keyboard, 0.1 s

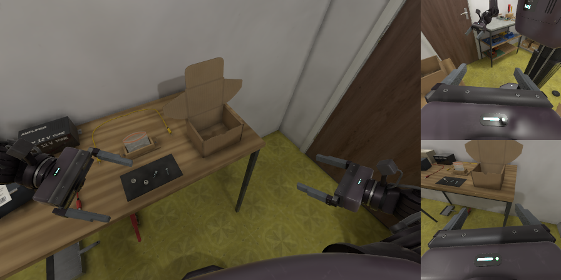R 286 463 271, -67 39 64, 68 -5 74, 110. L -198 373 179, 95 30 -10, -15 12 -98, 110. Base. Head -15 50. Camera 608, 0 77 64, 100 0 0

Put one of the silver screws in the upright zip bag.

R> d1 L> d1 B 4 -17 1.1
